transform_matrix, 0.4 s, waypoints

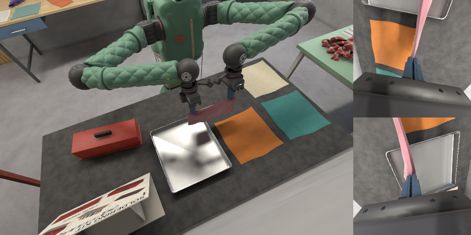R 753 -231 170, 22 0 -98, 97 -3 22, 2. L 757 -35 170, 22 0 -98, -98 3 -22, 2. Base. Camera 1146 -420 805, -52 14 -84, 38 92 -8
right matrix: 0.028 0.975 0.222 0.753 1.000 -0.029 -0.001 -0.231 0.005 0.222 -0.975 0.170; gripper: 0.002
left matrix: -0.032 -0.976 0.216 0.757 -0.999 0.032 -0.004 -0.035 -0.003 -0.216 -0.976 0.170; gripper: 0.002
base: 0.000 0.000 0.000

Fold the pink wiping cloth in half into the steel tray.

right matrix: 0.024 0.956 0.292 0.805 1.000 -0.023 -0.007 -0.276 0.000 0.292 -0.956 0.171
left matrix: -0.024 -0.957 0.291 0.807 -1.000 0.024 -0.004 -0.080 -0.003 -0.291 -0.957 0.170; gripper: 0.003
